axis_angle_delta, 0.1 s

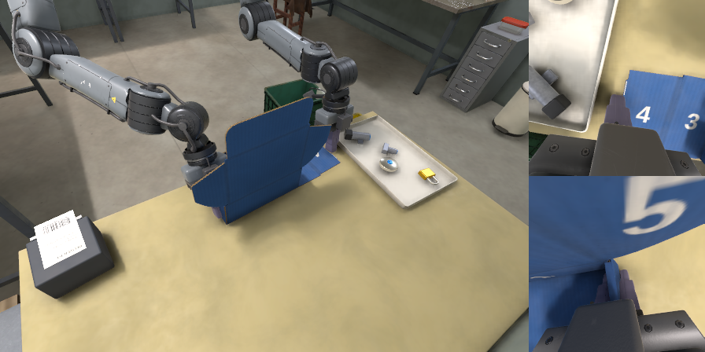R 639 -97 26, 52 2 -85, 4 -100 0, 12. L 591 273 14, 20 1 -98, 3 -100 -1, 0. Base. Camera 974 -211 555, -54 36 -76, 52 86 4

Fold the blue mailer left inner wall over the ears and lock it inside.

right position: -0.2 -0.1 -0.4; rotation: 0.11 -0.99 -0.01 0.6; gripper: 0.3
left position: -0.1 -0.8 -0.2; rotation: -0.99 -0.09 -0.13 0.7
base: 0.0 0.0 0.0
